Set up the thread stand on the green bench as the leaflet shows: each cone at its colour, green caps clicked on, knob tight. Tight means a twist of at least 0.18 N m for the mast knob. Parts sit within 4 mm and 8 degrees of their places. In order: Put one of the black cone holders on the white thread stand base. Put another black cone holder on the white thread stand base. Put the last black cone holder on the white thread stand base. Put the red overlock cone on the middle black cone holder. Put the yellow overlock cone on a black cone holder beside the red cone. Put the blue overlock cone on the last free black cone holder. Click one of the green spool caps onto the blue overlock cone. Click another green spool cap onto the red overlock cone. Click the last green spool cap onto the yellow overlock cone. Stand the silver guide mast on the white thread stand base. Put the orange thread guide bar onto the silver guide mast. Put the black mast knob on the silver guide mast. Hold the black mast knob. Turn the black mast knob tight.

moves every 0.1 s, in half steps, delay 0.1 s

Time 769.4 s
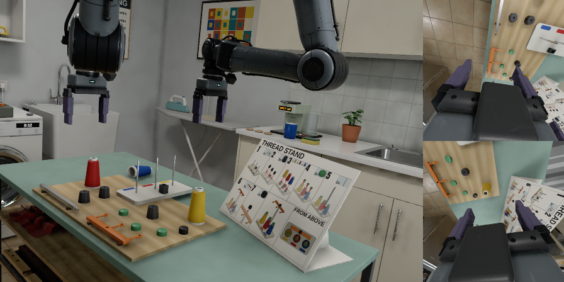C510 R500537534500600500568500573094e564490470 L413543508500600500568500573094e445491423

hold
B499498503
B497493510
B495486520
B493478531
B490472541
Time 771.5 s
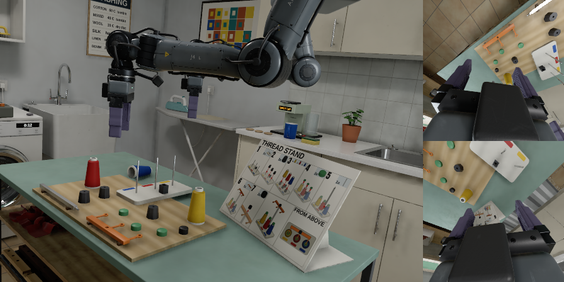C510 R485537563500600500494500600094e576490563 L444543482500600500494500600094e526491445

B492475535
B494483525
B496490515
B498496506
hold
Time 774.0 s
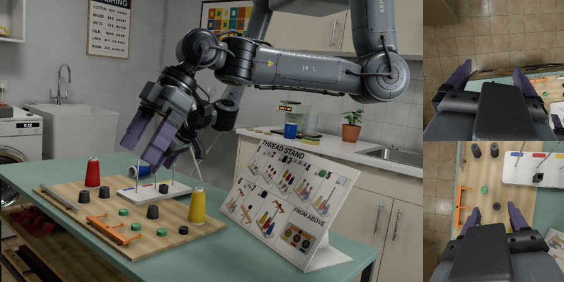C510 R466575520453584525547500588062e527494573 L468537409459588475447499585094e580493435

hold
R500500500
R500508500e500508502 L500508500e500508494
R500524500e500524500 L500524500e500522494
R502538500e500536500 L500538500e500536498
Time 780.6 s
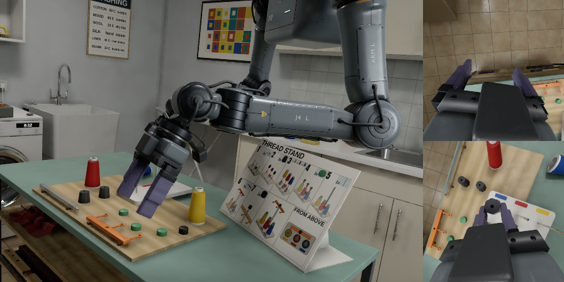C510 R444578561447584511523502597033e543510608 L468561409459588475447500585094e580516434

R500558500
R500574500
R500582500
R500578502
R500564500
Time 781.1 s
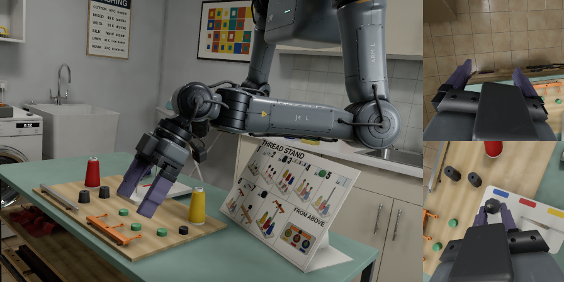C510 R444599561447584511523502597033e541513599 L468561409459588475447500585094e580516434

R500546500
R500530500498500500500
R500520500
hold
R500502500
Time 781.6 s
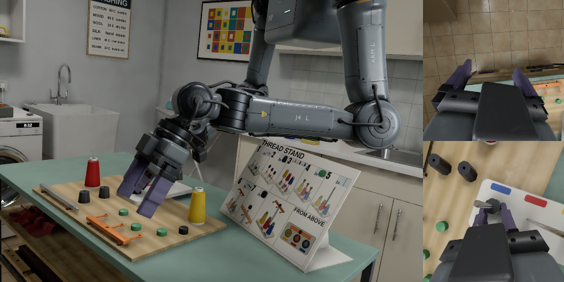C510 R444607561447584511523502597033e540515596 L468561409459588475447500585094e580516434

hold
hold
R500500500500500500521
hold
hold
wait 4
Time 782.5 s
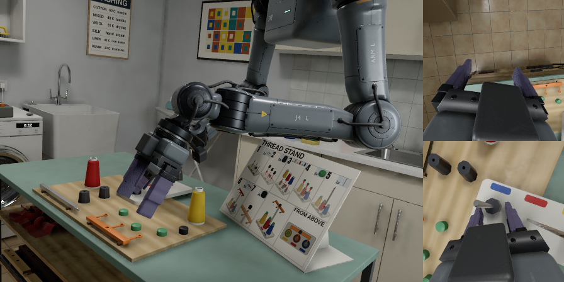C510 R444607561447584511523502597054e540515596 L468561409459588475447500585094e580516434

hold
R502488500e500496512
R506468500e508492524
R508446500500502500500
R504428496500506500500
R494414494502510500500
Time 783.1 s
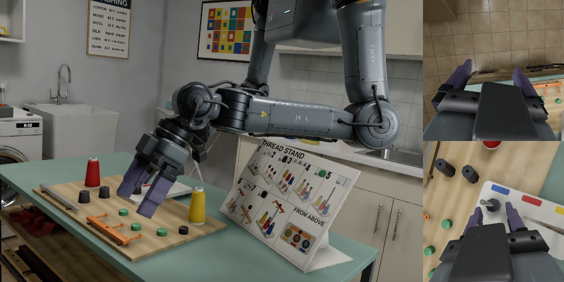C510 R446598561447584511525503597054e542513601 L468561409459588475447500585094e580516434

R480406494502514500500
R472404492500518500500e468496509
R470404495500522498500e448494511
R458418491502522498508e428494497
R436444483502524500500e410498474
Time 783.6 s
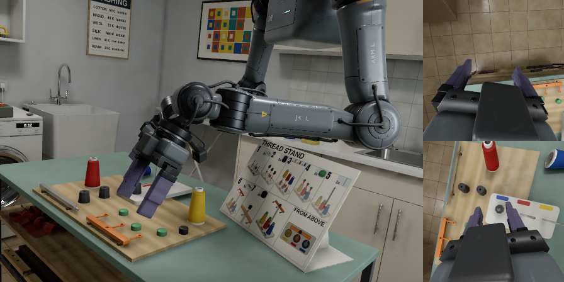C510 R440572559450584520540502592054e532511603 L468561409459588475447500585094e580516434

R426486479502524500500e413504449
R434534481502524498500e437510431
R452570485500524498500
R466588489500522500500
R474592492502518500500
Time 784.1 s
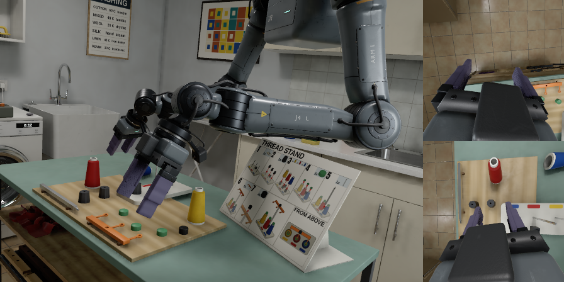C510 R424576555456584531558500582054e518513589 L468561409459588475447500585094e580516434

R478588494502514500500
R482572494500510500500
R490552496498506500500
R494530498498504500500
hold
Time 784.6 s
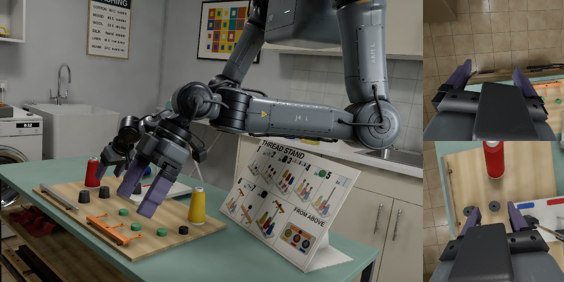C510 R418597554461584537568500574062e511514570 L468561409459588475447500585094e580516434

R500502498
hold
hold
R498516502
R496534504500500502500
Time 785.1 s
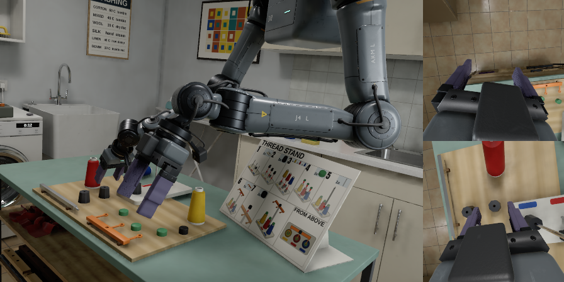C510 R418599553461584537568500573062e510513568 L468561409459588475447500585094e580516434

R494546506
R496548506
R496538504
R498526502500500500500
R498512502
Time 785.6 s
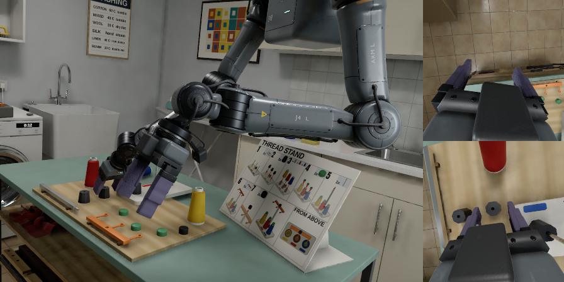C510 R417609555460584537568500573062e505511562 L468561409459588475447500585094e580516434

R500504500
hold
R500500500500500500460
R500500500500500500460
R500500500500500500460
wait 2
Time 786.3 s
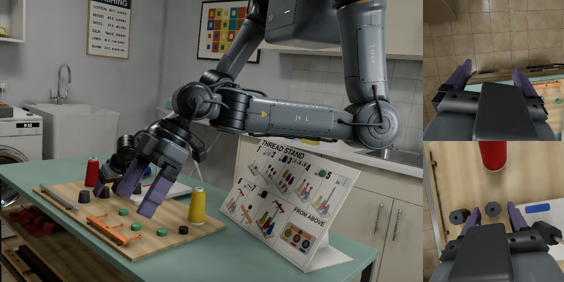C510 R417611555460584537568500573053e504510560 L468561409459588475447500585094e580516434

R500500500500500500460
R500500500500500500461
hold
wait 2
R500480500
R504456502
